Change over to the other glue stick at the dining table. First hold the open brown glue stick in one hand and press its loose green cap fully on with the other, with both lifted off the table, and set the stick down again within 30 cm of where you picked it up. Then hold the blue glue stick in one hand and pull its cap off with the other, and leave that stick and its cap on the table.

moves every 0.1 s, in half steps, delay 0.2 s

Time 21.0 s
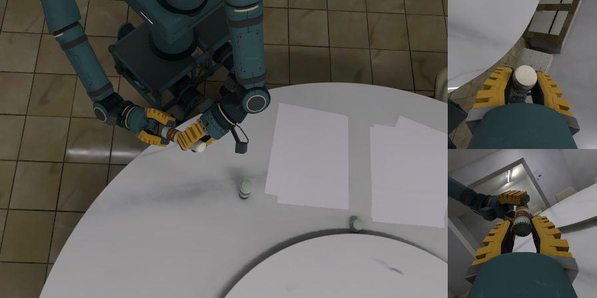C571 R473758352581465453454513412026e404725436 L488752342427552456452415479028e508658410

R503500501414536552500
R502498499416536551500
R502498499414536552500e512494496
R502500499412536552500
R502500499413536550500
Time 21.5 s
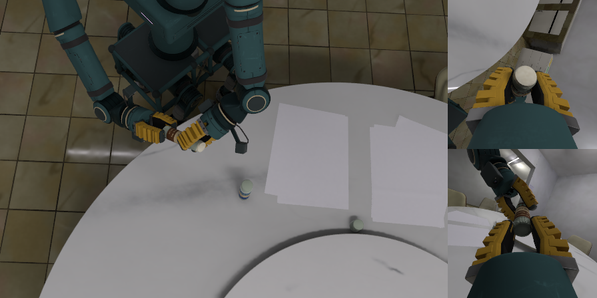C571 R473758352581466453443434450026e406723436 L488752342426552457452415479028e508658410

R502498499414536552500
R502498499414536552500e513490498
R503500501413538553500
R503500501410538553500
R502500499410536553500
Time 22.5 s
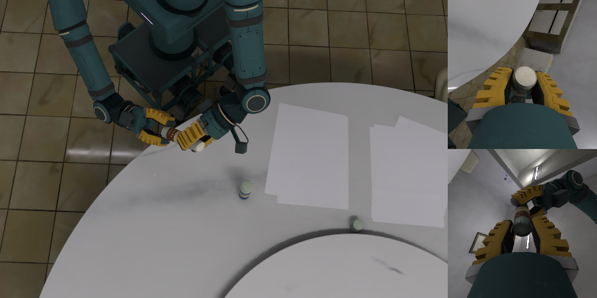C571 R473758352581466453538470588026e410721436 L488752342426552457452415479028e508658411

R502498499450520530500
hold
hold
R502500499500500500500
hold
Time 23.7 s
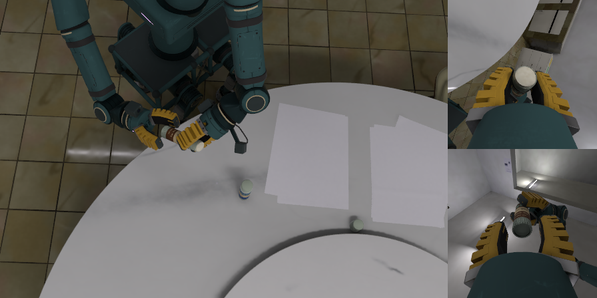C571 R473758352582466454554515583051e412720436 L488752342426552457452415479028e508658410

R503500498524490486500
R507498495543482475500e506498501
R508496494559476466500
R511494495568472461500
R511496495569470459500
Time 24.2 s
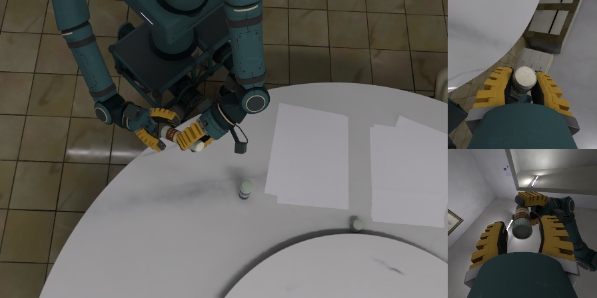C571 R475757351581466453539473588051e412721435 L488752342426552457452415479028e508658411

R510496493569470459500
R510496493571470458500
R511496495571470458500
R513494494572470457500e508504497
R512494492572470457500e509502499
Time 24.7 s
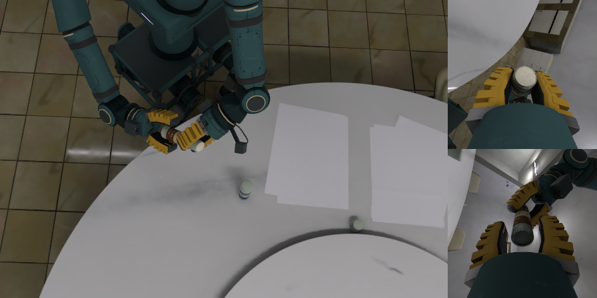C571 R478756349582466453495416554051e412723435 L488752342426552457452415479028e508658411

R513496494571470458500e506506498
R511498495569470459500e505510497
R508496494563474461500e505508497
R507496495553478468460
R505498497531486481460
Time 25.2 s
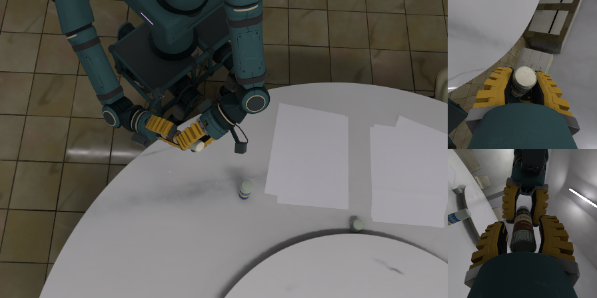C571 R480755348581465453458409494051e413724435 L488752342426552457452415479028e508658410

R502498499511496495460
hold
R500500500500500500500
R500500500500500500467
R500500500500500500500
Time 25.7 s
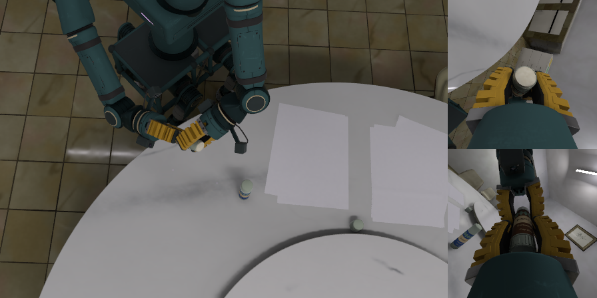C571 R481755347581466453452415479026e414725435 L488752342427552456452415479028e508658410

hold
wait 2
L498500501500500500532
hold
R502500499
hold
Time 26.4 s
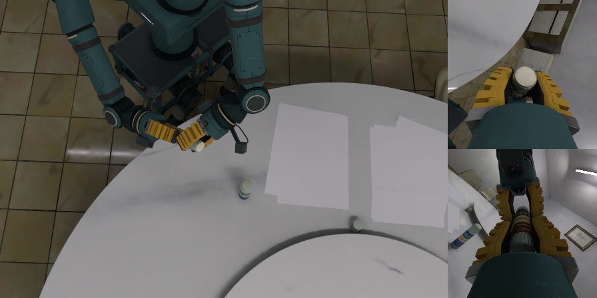C571 R481755348581466453452415479025e413725435 L488752342427552456452415479028e508658411

hold
hold
L507496503
L517488507
L535482515
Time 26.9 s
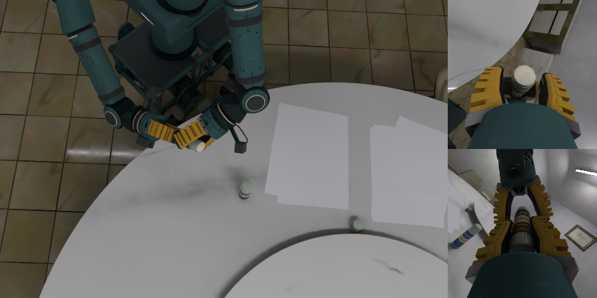C571 R481755347581466453452415479025e414725435 L489752342427552456452415479056e508658411

L554476521501500497500
L570486517496500491500
L579508501493500486500
L585528485489498481500
L586542477488498476500
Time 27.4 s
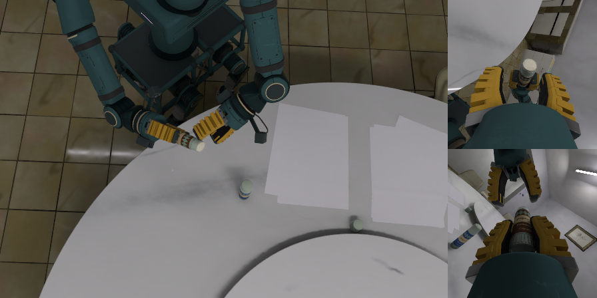C571 R481755348581466453452415479025e414725435 L504749346430555455447417481056e511657415

L587546474487498475500
L587548474486496473500
L584548474486496473500e505538455
L587548474485496474500
L587546474486496476500
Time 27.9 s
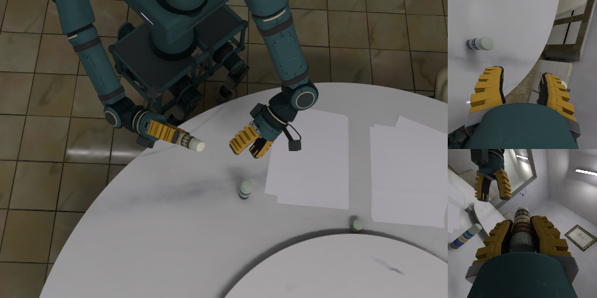C571 R481755347581466453452415479025e414725435 L528761340446564446429431489056e514666403

L587546474487496475500
L584546474486496473500
L584546474486496473500
L585546475487496475500
L589548475485496474500
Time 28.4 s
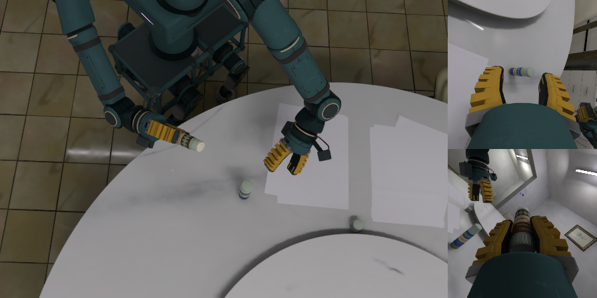C571 R481755347581466453452415479025e414725435 L552774333463568437415448495056e519679393

L585546472485496474500
L584546474487496475500
L585546475487496475500
L587546474485496474500e531572481
L585546472485496474500
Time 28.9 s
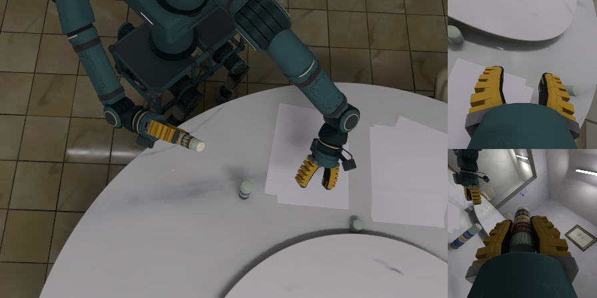C571 R481755347581466453452415479025e414725435 L576787326481567428405470497056e529697386

L587548474485496474500
L585546475485496474500
L582542475486494476500
L567536478488494479500
L546526485491496484500
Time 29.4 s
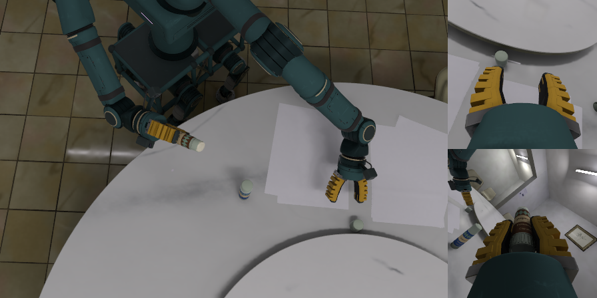C571 R481755347581466453452415479025e414725435 L599799319498559419400492497056e539718385

L526514492496498491500
L509502496
hold
hold
hold
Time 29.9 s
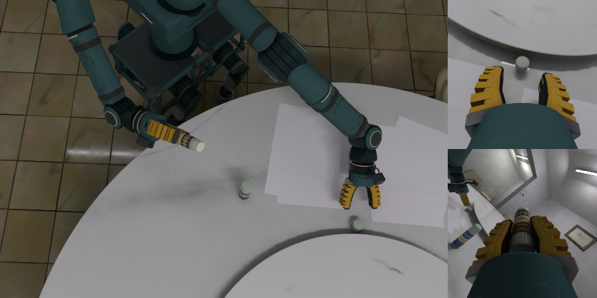C571 R481755347581466453452415479025e414725435 L606803318503556417400500496056e542725387

L499508488
L501516477
L500524466
L500528458497500499500
L500528458
L502524464
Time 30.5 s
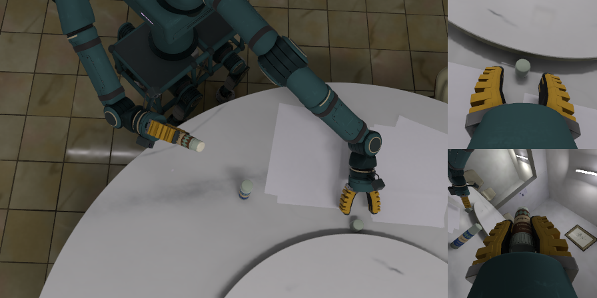C571 R481755347581466453452415479025e414725435 L606806312503556417400500496056e543734387

L502516474
L501510487
hold
hold
L500498500500500500460
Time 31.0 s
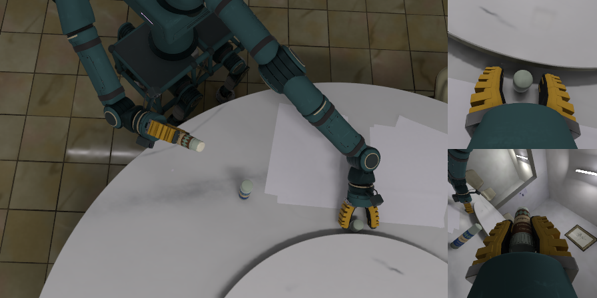C571 R481755347581466453452415479025e414725435 L606811305503555417400500496056e545744389

L500500500500500500460
L500500500500500500460
hold
L500500500500500500460
L500500500500500500469
hold
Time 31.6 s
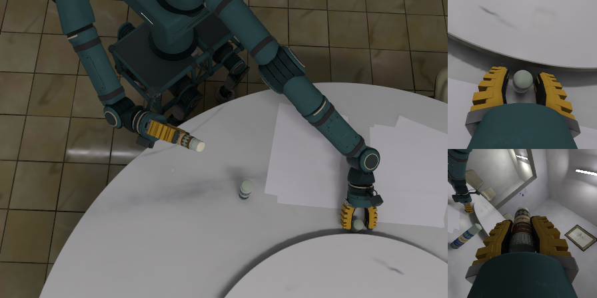C571 R481755347581466453452415479025e414725435 L606811305503555417400500496028e545744389

hold
L499490503
L499478506
L496458512
Re498500501 L494444519501500502500e480430482
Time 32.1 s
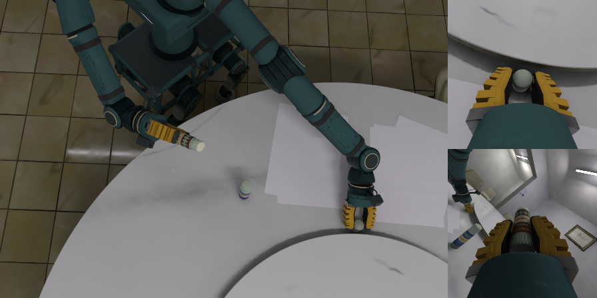C571 R481755347581466453452415479025e414725435 L607810305503555417400500496028e544740388

L479438522505500507500
L458440527507502510500
L437444529509504513500
L426446530513506518500
L420448531515508519500
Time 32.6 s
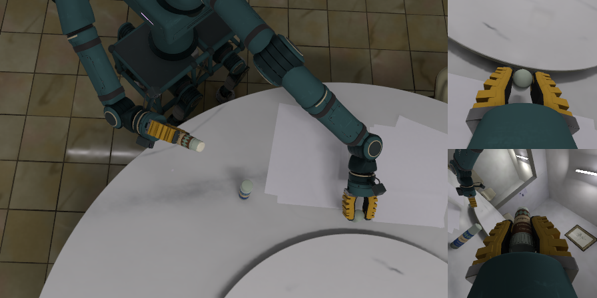C571 R481755347581466453452415479025e413725435 L600795311500558418400495496028e536717384

L416448534515506519500
L416448534514506520500e455420509
L418448533514506520500
L418448533515506521500
L416446534515506521500
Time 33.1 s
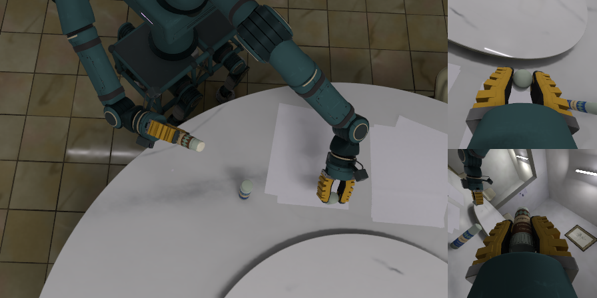C571 R481755347581466453452415479025e413725435 L577781320486566426402478499028e525693386

L417446535514506520500
L418448533514506520500
L417448531514506520500
L420448531514506520500
L419446534514506520500
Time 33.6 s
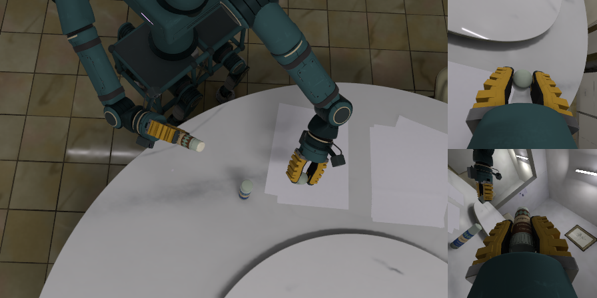C571 R481755347581466453452415479025e413725435 L555766329470570435408460500028e516674396

L419448534515506519500
L418448533515506519500
L418448533514506520500
L418446533514506520500
L418446533514506520500
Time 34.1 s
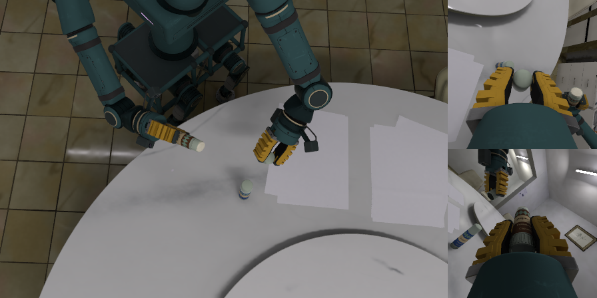C571 R481755347581466453452415479025e414725435 L532752337454570445417445499028e511659411

L422450532514506520500
L427454528513506518500
L446464520509504513500
L463476513506502508500
L483488507503502505500
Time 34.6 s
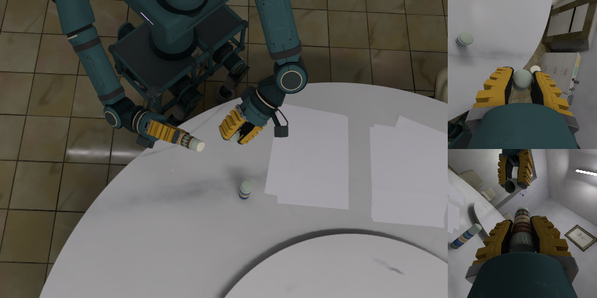C571 R481755347581466453452415479025e413725435 L511739346440567456427432495028e513651426

hold
hold
hold
L496506491
L490512478
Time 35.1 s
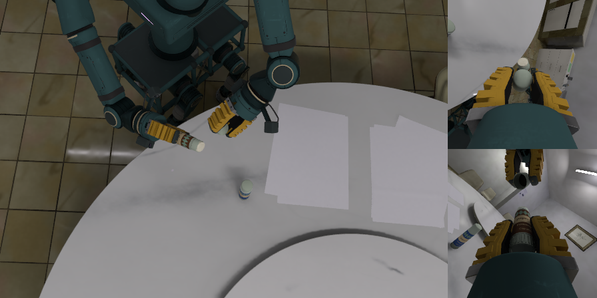C571 R481755347581466453452415479025e413725435 L508736347438566458429430495028e513651428

L482520466498498501500
L479524459497498499500
L479522459
L481520465499498498500
L484514480
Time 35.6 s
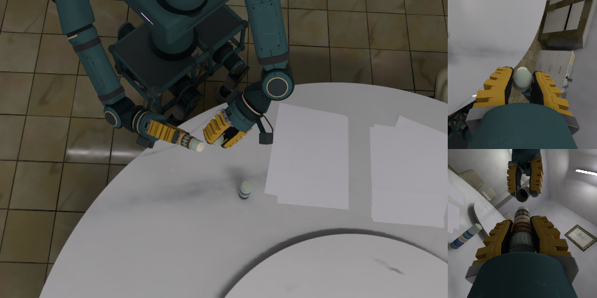C571 R481755347581466453452415479025e413725435 L503741338438565457429430495028e509654418

L488508496
L491504504
L490504507
L493506505
L499506503499500503500
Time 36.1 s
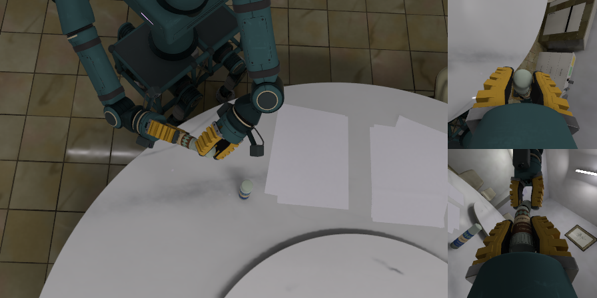C571 R481755347581466453452415479025e413725435 L500744336439566456429430494028e508655416

L504506502503496508500
L504508502506494513500
L502508503508490519500
L502510503509488523500
L502510503510488525500
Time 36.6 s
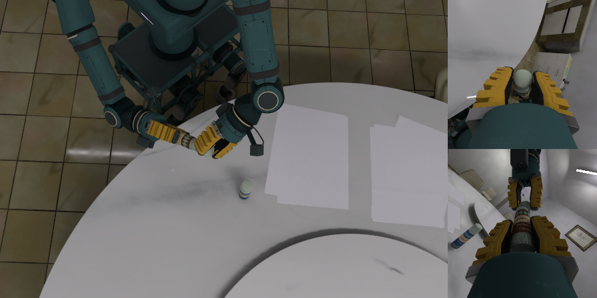C571 R481755347582466453453415478025e413725435 L500745336435562455435425490028e508656414

L502508503510490525500
L499506503507492517500
L497504502504496509500
L495502503
L495502503499502498500
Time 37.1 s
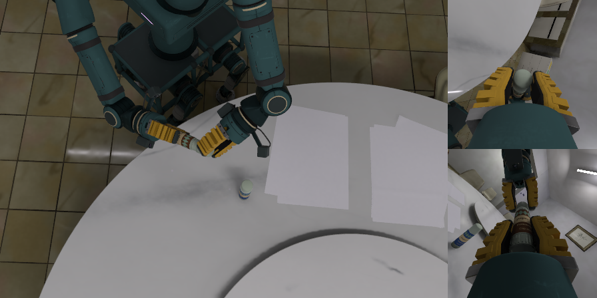C571 R481755347582466453452415479025e413725435 L500747337428551453453414478028e508659409

hold
L498500501501500497500
hold
hold
L486506507
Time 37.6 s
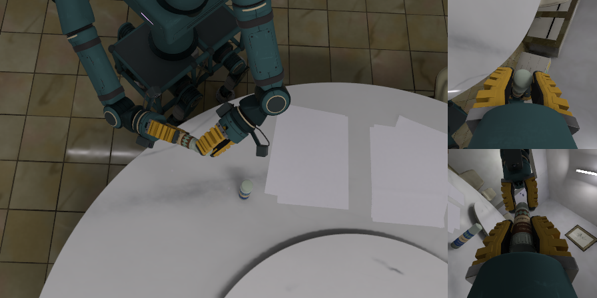C571 R481755347582466453452415479025e413725435 L500747338429552453452415479028e508659410

L473512517
L468514520
L469512519
L474510515
hold
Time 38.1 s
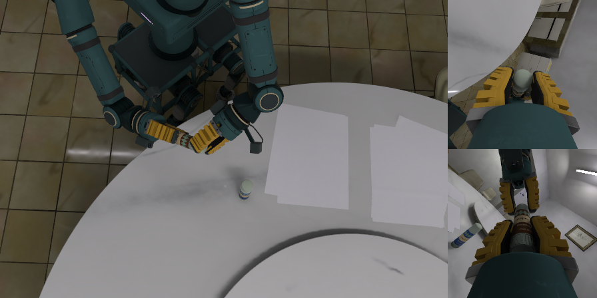C571 R480756348582466453452415479026e412725435 L495749340429552452452415478028e508657412

L485508506
hold
L487506502
L503498493
L519492485
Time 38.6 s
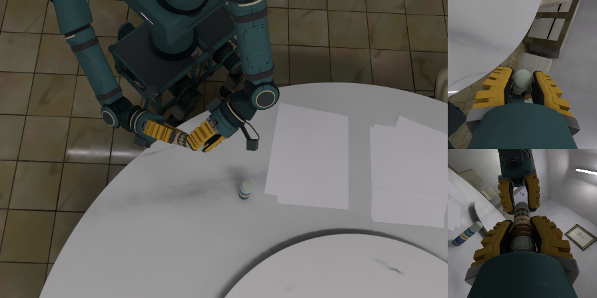C571 R479756348581466453452415479027e412725435 L494749341429552452452415478028e508657412

L517494486
L510498490
hold
hold
R499500503499498498536
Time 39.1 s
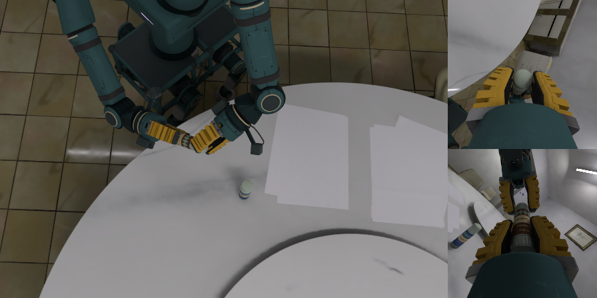C571 R481755347581466453452415479025e414725435 L497748339428552455452415479028e508658411

hold
R498500504
L502500499
hold
hold
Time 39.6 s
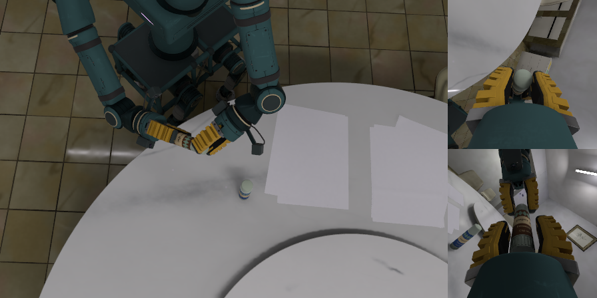C571 R481755347581465453452415479056e413725435 L497748339429552453452415479028e508658411

R497502502 L507496495
R487506506 L519490489
R475510513 L539484475498500497500
R463516521501500502500 L559476459497498492500
R460520523507500503500 L569472445493498483500
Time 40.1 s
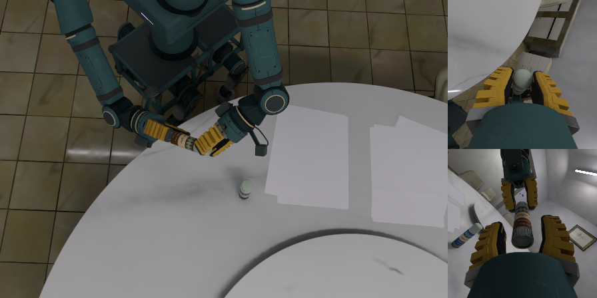C571 R478756349581465453452415479056e411725435 L502746336429553453451415479028e508659410

R469520522518500505500 L574472432489496474500
R483516514529500507500 L575480429486492466500e490514478
R498514508538498510500 L574496434483492458500
R506512505546498510500 L575518443481492452500
R508510504548500510500e511444509 L582540453479490449500
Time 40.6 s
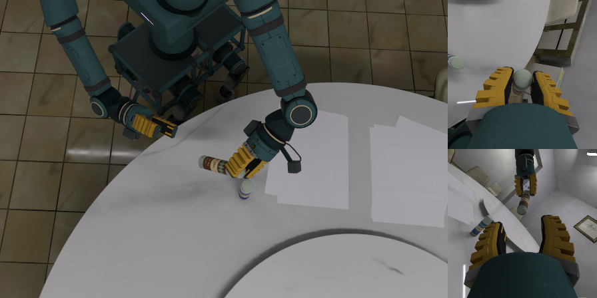C571 R472761353583480448456419461056e404717438 L522741319447564445431429485028e507663404

R509512506547500511500e520446508 L583556462477488445500
R508512504547498511500 L580564469477488445500
R508510504547498511500 L571572480479490449500
R508510504548500513500 L561580494481492452500
R509512506547500511500 L551588511485492457500
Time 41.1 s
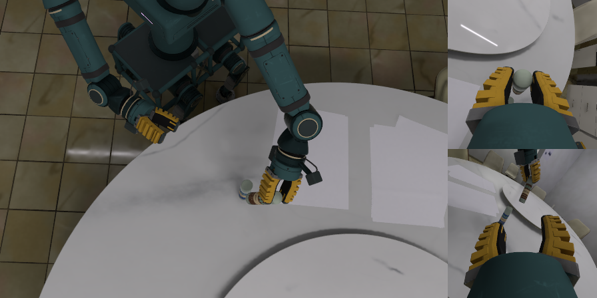C571 R474764355584513447464440429056e408703440 L543756309485568428406467488028e508671396

R509512506548498510500 L540596523487492463500e484552453
R508510504548498510500 L531596527488492469500
R508510504547500511500 L522590521493494476500
R509512506547500511500 L516578516496496483500
R509510506546500510500 L508558509497498492500
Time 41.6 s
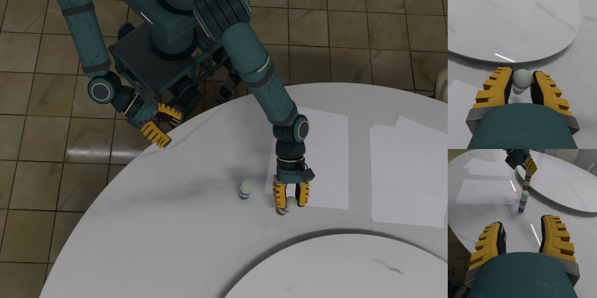C571 R476767356581543461470473408056e421696441 L554780314511560421401497484028e504685383

R508508504537500508500 L501538504
R504506502526500506500 L499520503
R502504503515500504500 L498508501500500500533
R501502502507500503500
hold
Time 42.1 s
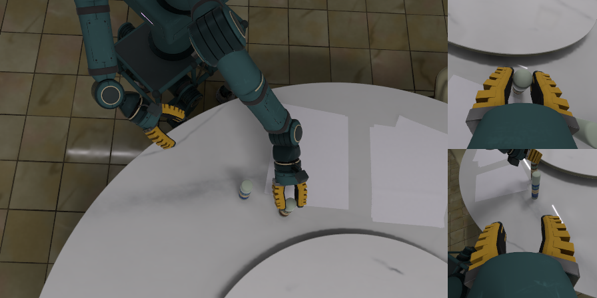C571 R477769357577559476471499404056e431697441 L555789315514559420401500483028e503693379

hold
L500500500
hold
hold
hold
L498490511
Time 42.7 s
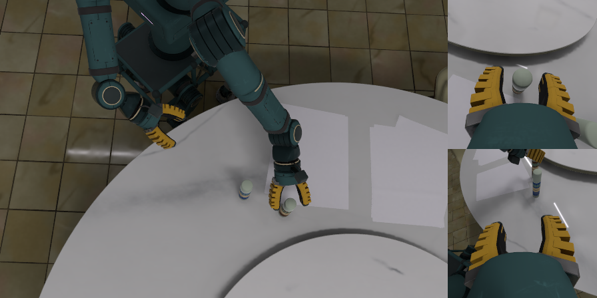C571 R478769357577559477471500404056e431697441 L555790315514559420401500483056e503693379

L495482528
L485476549497504499500
L476478568494508499500
L463494577491512501500
L448514580487518502500
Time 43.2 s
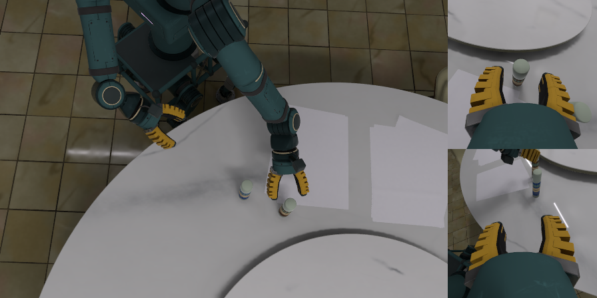C571 R478769357577559477471500404056e431697441 L551785325512557419401500486056e503686382

L441532573482526503500
L438542562478534503500e510562469
L442548543475538503500
L449548521472538502500
L465540505478532503500
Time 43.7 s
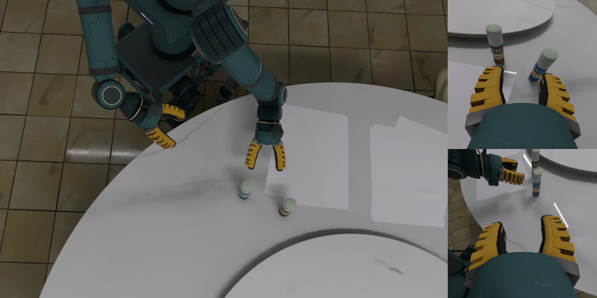C571 R478769357577559477471500404056e431697441 L536793343489543410401499511056e505696378

L481528494485522503500
L493512493491510501500
L498504497
hold
hold
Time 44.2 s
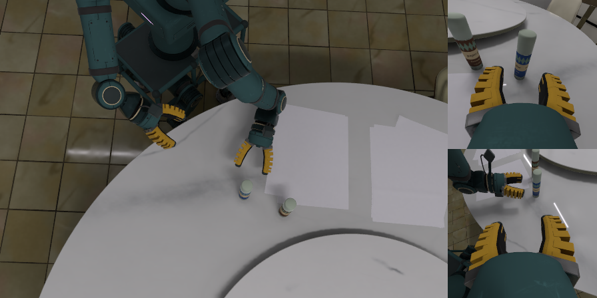C571 R478769357577559477471500404056e431697441 L531799342473531409404500528056e508709374

L495506486
L491510470
L485516454500502500500
L484520445
L483520444e480518492
L484516453
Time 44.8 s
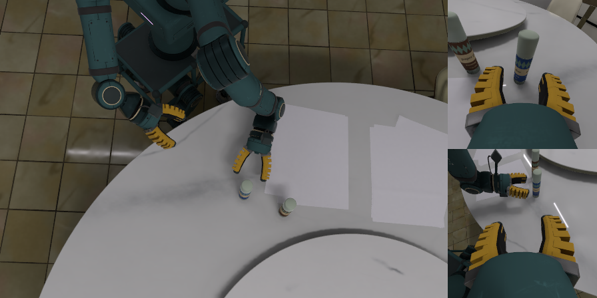C571 R478769357577559477471500404056e431697441 L528802335472531409404500529056e506711373

L489512466
L495506482
hold
L499500498
L500500500500500500460
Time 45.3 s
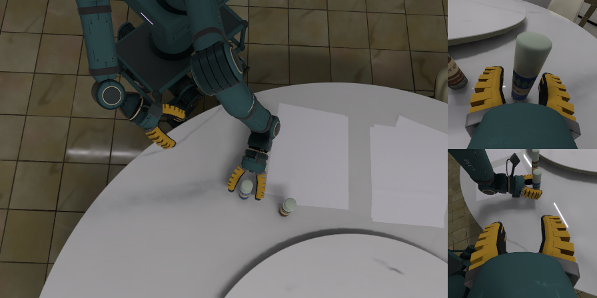C571 R478769357577559477471500404056e431697441 L526805325472531409404500529056e504714372

L500500500500500500460
L500500500500500500460
hold
L500500500500500500462
hold
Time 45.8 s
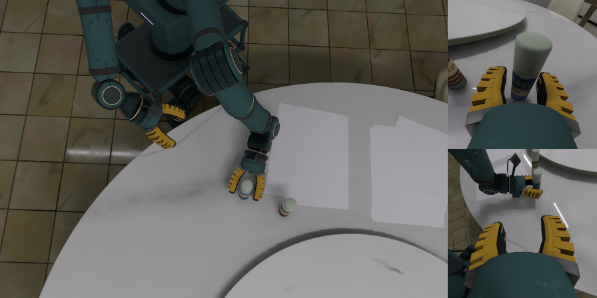C571 R478769357577559477471500404056e431697441 L526805325472531409404500529029e504714372

hold
hold
L500490500
L498478501
L492466506500506500500
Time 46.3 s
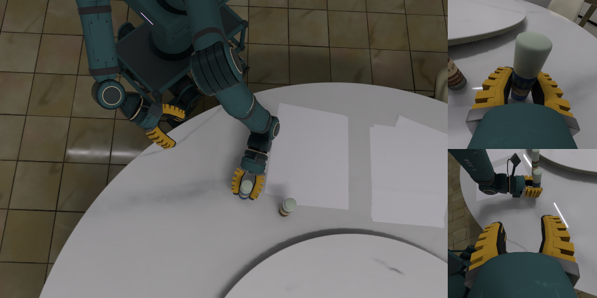C571 R478769357577559477471500404056e431697441 L526805325472531409404500529028e504713372

L481460515500514500500
L462466529500526500500
L443480544500538500500e484486501
L432488552500546500500e479498498
L423494558500554500500e478502496
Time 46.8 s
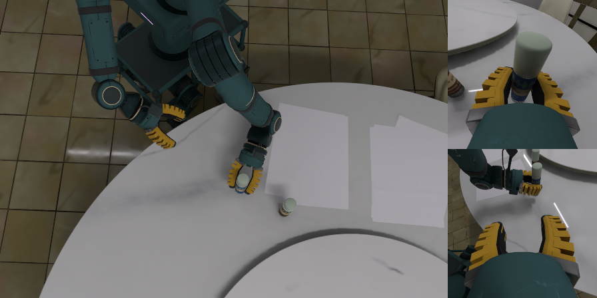C571 R478769357577559477471500404056e431697441 L519797330460531414409500542028e501705374

L422496559500556500500e478504496
L423494558499554503500e473502497
L425494557501552502500e474500498
L431498555500548500500e492490503
L448498544500538500500e498488504
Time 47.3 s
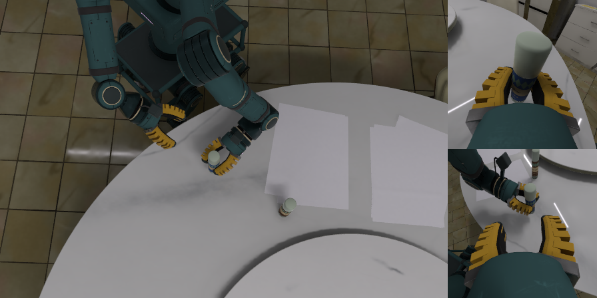C571 R478769357577559477471500404056e431697441 L497794347422531446443500582028e495705373

L468498527500524500500
L484498511500512500500
hold
R500500500
hold
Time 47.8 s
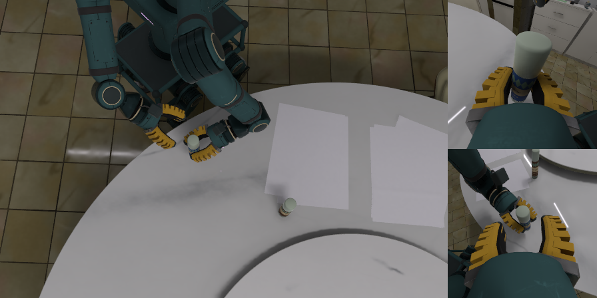C571 R477769357577559477471500404056e431697441 L488794353413531462460500592028e494703373

R500502500
R508506497
R520514494501500497500
R532524490
R540530487
R537526487
